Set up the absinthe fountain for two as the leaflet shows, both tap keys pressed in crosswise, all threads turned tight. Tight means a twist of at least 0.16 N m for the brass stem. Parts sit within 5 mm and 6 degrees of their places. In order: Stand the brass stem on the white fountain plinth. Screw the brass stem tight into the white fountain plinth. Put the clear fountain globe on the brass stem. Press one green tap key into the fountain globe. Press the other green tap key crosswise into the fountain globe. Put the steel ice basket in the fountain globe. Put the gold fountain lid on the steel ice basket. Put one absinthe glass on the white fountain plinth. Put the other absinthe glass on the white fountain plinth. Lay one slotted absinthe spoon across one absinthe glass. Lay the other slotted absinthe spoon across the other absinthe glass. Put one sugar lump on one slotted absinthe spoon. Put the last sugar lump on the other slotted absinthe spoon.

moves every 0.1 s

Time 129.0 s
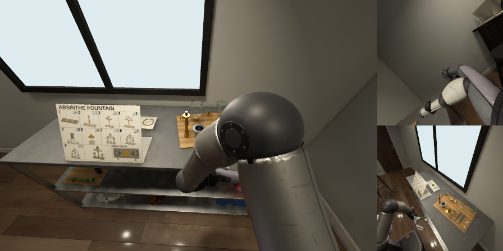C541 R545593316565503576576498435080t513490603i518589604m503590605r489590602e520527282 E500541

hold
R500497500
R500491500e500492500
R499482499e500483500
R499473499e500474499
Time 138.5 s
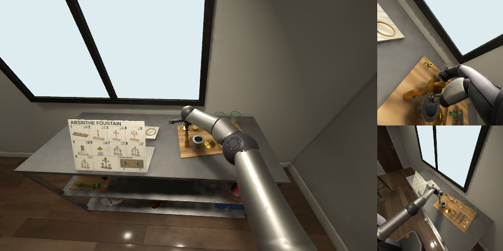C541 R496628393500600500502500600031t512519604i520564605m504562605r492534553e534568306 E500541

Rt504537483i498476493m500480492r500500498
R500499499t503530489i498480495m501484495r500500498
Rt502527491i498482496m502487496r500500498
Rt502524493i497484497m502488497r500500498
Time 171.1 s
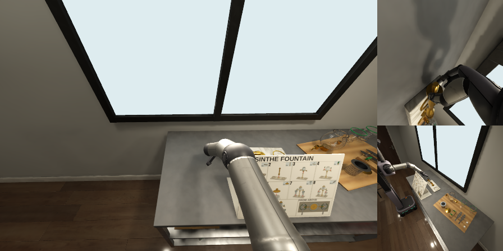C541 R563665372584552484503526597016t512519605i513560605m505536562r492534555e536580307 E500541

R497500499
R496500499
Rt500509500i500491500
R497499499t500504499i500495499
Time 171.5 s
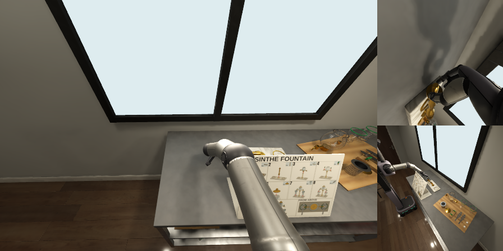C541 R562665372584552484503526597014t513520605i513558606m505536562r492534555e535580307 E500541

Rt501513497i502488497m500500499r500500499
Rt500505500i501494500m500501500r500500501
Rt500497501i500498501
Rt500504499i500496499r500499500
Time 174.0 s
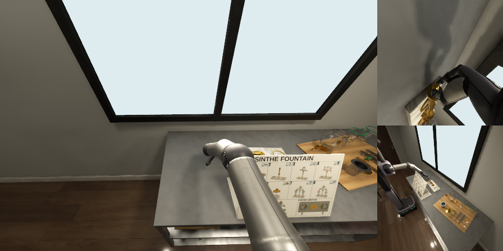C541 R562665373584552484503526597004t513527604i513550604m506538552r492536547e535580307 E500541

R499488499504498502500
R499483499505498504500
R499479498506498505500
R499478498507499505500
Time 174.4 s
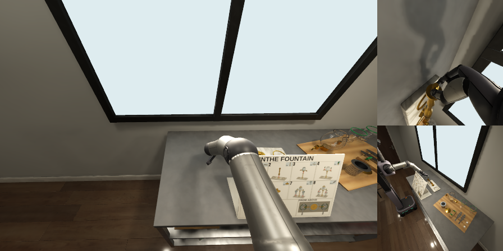C541 R562661372583555488500522598004t513528604i513550604m506538552r492536547e536574306 E500541

R498478498507499506500
R498478498508500506500
R499477498508500506500
R502475498509501507500
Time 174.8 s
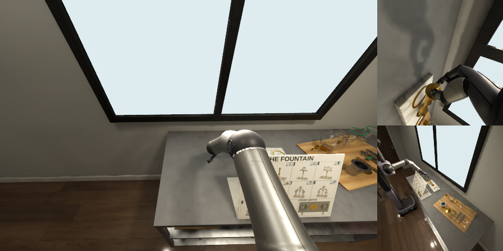C541 R562655372579561493498513599004t513528604i513550604m506538552r492536547e536565305 E500541

R503472498510502509500
R506467498512503510500
R508464498513504511500
R511463498513506511500
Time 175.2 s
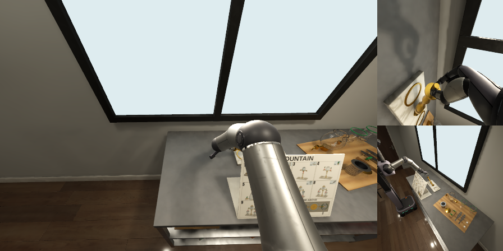C541 R563646372572570500500501600004t513527604i513550604m506538552r492536547e539555303 E500541

R513463498512507511500
R516463498511508511500
R519464498511510511500
R521466498510511512500
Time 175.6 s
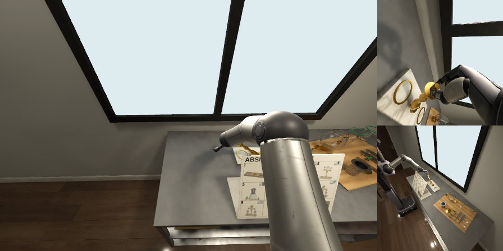C541 R569634372561579504511487599004t513527604i513550604m506538552r492536547e545546299 E500541

R524468499509512512500
R526471499507513512500
R527473499506514512500
R528477499505514513500
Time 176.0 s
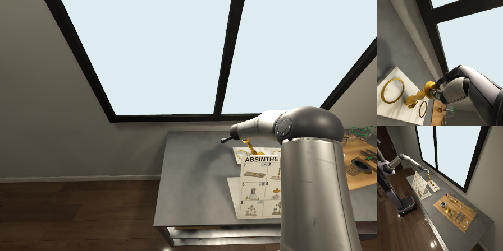C541 R576627372551586502525483595004t513527604i513550604m506538552r492536547e552541294 E500541

R528480499504513514500
R528483499503511515500
R528485499503510516500
R528488499503509516500
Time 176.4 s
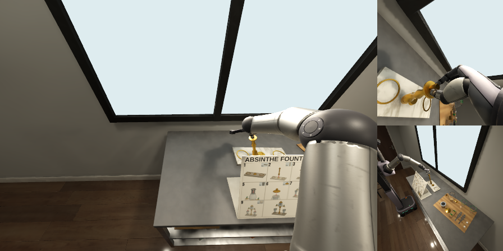C541 R586622372534594499541485590004t513527604i513550604m506538552r492536547e561539290 E500541

R528490499503509517500
R529491499503509517500
R529493499503509517500
R528494498502509516500
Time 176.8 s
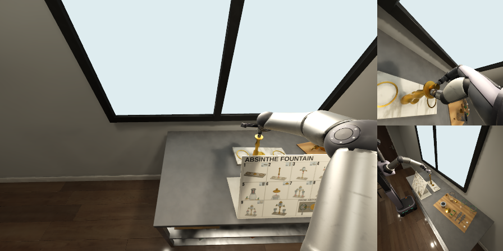C541 R595620373516599500552492585004t513527604i513550604m506538552r492536547e572542286 E500541

R525496498502508514500
R521496498501507512500
R516497499501505509500
R509497499500503506500
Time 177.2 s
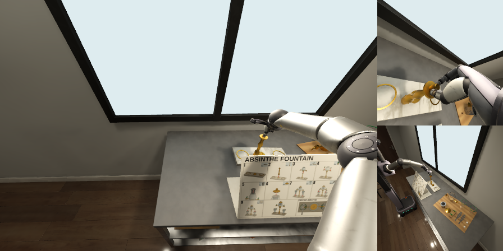C541 R602620373502600500559499581004t513527604i513550604m506538552r492536547e580547284 E500541

hold
R501497498500501501500
hold
hold
R499494499
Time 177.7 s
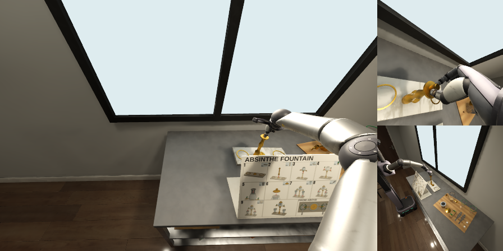C541 R603620373500600500560500580004t513527604i513550604m506538552r492536547e581548284 E500541

R500491499
R501486499501500500500
R503481499502500500500
R505478499
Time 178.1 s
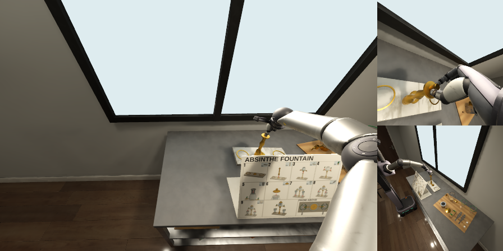C541 R603618373500600500560500580004t513527604i513550604m506538552r492536547e582547282 E500541

R507477499502500500500
R510479499502500500500
R514482499502500501500
R518485500502500501500
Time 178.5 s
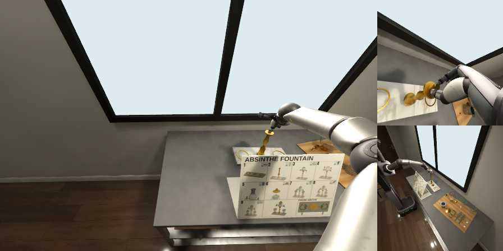C541 R606612373500600503560498580004t513527604i513550604m506538552r492536547e584547281 E500541

R521490500502500500500
R523494500502500500500
R524496500502500500500
R523496500502500500500
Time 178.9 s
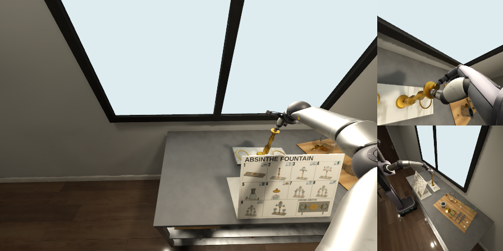C541 R614610374499600505560497580004t513527604i513550604m506538552r492536547e586550280 E500541

R522496500502500500500
R517496500
R513497500
hold
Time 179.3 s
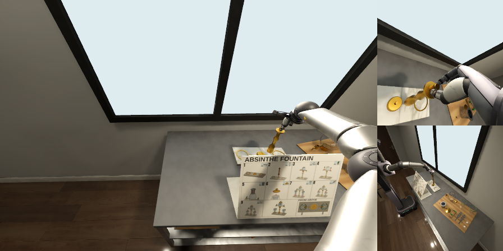C541 R620610374498600506560496580004t513527604i513550604m506538552r492536547e587554281 E500541

hold
hold
R499496498
hold
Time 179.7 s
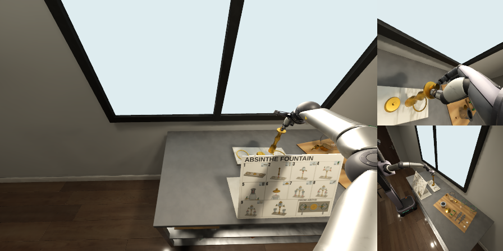C541 R621610375498600506560496580004t513527604i513550604m506538552r492536547e587555281 E500541

hold
hold
R498496498
hold
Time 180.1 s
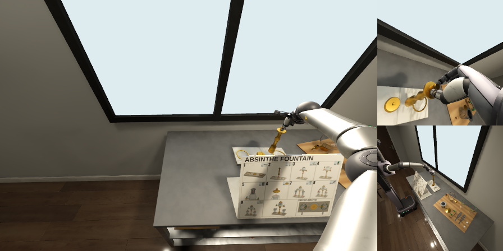C541 R621610374498600506560496580004t513527604i513550604m506538552r492536547e587555281 E500541

R497496498
hold
hold
R498496498
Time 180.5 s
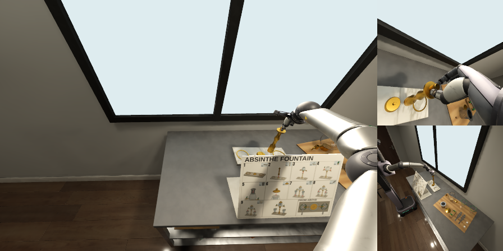C541 R621610374498600506560496580004t513527604i513550604m506538552r492536547e588554281 E500541

hold
hold
hold
hold
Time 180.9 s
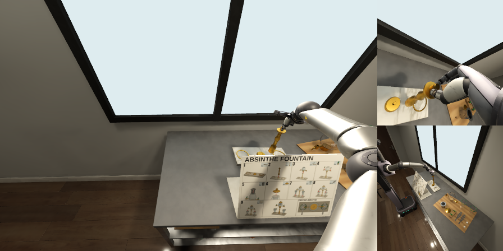C541 R621610374499600506560496580004t513527604i513550604m506538552r492536547e588554281 E500541

hold
hold
hold
hold
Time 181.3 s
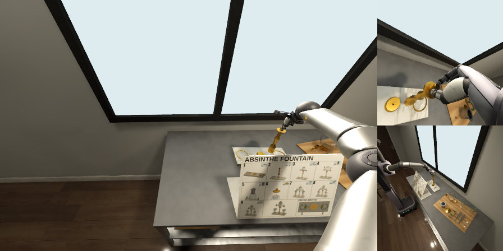C541 R621610374498600506560496580004t513527604i513550604m506538552r492536547e588554281 E500541

R499496498501500500500
R499497498501500501500
R499497497502500502500
R499498497503500504500
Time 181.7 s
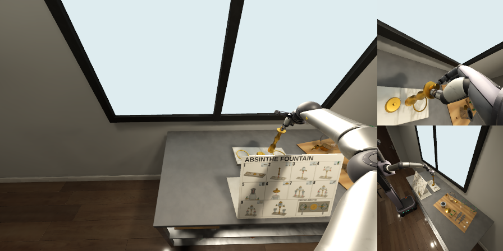C541 R621610374497600507560496580004t513527604i513550604m506538552r492536547e588555280 E500541

R499498497504500505500
R499498496505500506500
R498498496505500506500
R498499497504500505500
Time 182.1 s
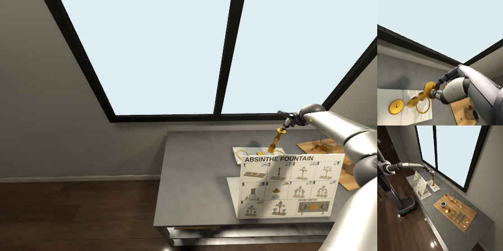C541 R621611374491599512561496580004t513527604i513550604m506538552r492536547e590555278 E500541

R498498498503500504500
R499498498502500503500
hold
hold
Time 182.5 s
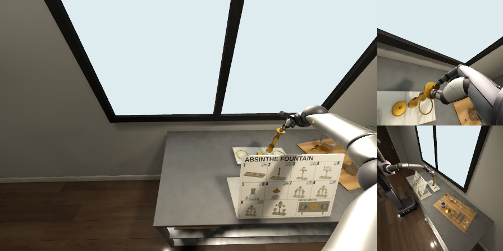C541 R621611374487598514561496579004t512527604i513550604m506538552r492536547e592556277 E500541

hold
hold
hold
hold
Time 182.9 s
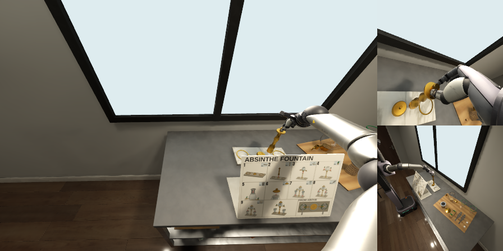C541 R621611374487598514561496579004t512527604i513550604m506538552r492536547e592557277 E500541

hold
hold
hold
hold
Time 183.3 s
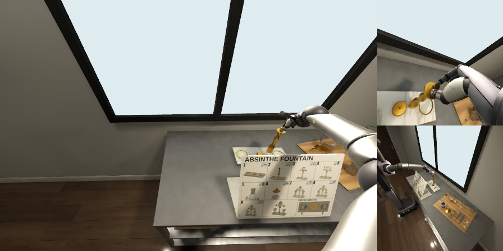C541 R621611374487598514561496579004t512527604i513550604m506538552r492536547e592557277 E500541

hold
hold
hold
hold
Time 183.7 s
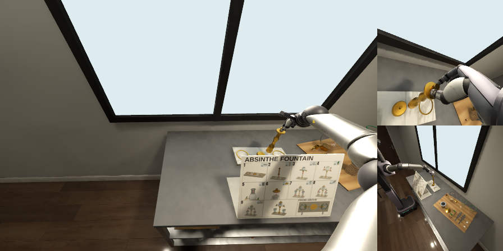C541 R621611374487598514561496579004t512527604i513550604m506538552r492536547e592557277 E500541

hold
hold
hold
hold
